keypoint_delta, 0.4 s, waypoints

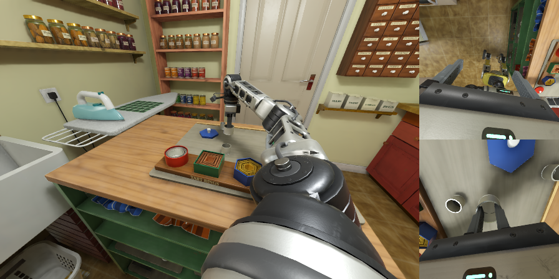R 96 289 635, 0 100 -1, 12 2 99, 25. L -367 -70 -70, 0 100 0, 51 0 86, 110. Base. Head -59 30. Camera 386, 0 49 87, 100 0 0

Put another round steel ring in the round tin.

R423481437500499495501499504 L500500500 B500500500 E500500
